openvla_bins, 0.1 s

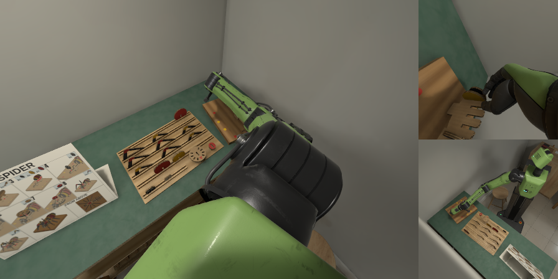R 70 -278 894, 56 14 82, -49 -74 46, 14, tips 15 32 124, 24 61 126, 6 61 125, -10 40 66. Base. Head -52 58. Camera 752, 0 -53 -85

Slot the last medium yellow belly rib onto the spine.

134 138 117 128 133 133 54 128 128 128 128 128 128 128 128 128 128 128 128 128 128 128 128 128
